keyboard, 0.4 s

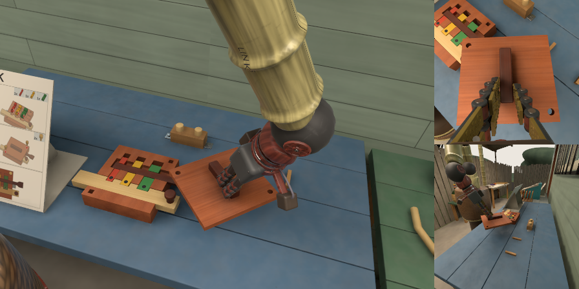R 66 507 456, -22 89 40, 87 0 49, 21. Camera 1450, 4 66 75, 100 -7 0

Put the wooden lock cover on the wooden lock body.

> a97 f1 w46 q20 x12
